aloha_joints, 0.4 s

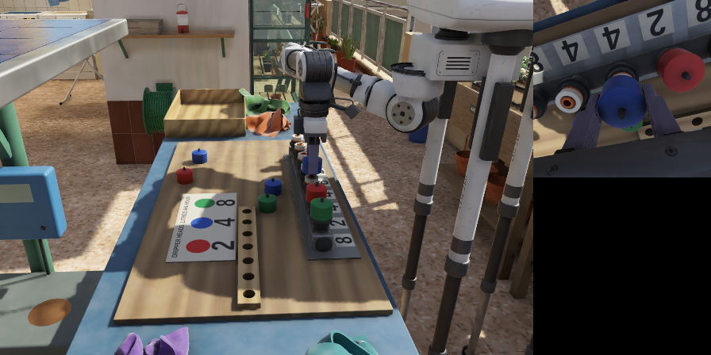R joints 39 101 -69 136 -67 96 -81, 502 162 136, 0 0 -100, -2 100 0, 45. Torso joints 583. Base. Camera 577 1125 548, 3 -91 -42, -100 -3 0
[0.682, 1.768, -1.198, 2.369, -1.162, 1.676, -1.420, 0.40, 0.583, 0.000, 0.000, 0.000]

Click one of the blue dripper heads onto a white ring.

[0.685, 1.740, -1.262, 2.401, -1.226, 1.644, -1.410, 0.32, 0.583, 0.000, 0.000, 0.000]
